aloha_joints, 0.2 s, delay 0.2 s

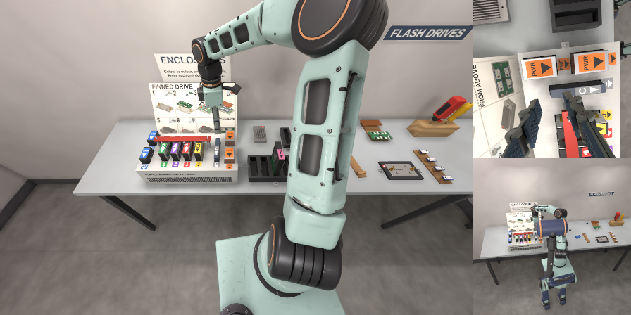R joints 20 34 47 93 -27 65 -55, 526 122 215, -1 -1 -100, -100 0 1, 37. Torso joints 359. Base. Head -9 53. Camera -6 124 688, 60 -9 -79, -15 -99 0
[0.342, 0.602, 0.824, 1.627, -0.479, 1.136, -0.966, 0.27, 0.359, 0.000, 0.000, 0.000, -0.154, 0.918]

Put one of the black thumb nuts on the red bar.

[0.524, 0.624, 0.813, 1.680, -0.512, 1.070, -1.236, 0.29, 0.359, 0.000, 0.000, 0.000, -0.154, 0.918]
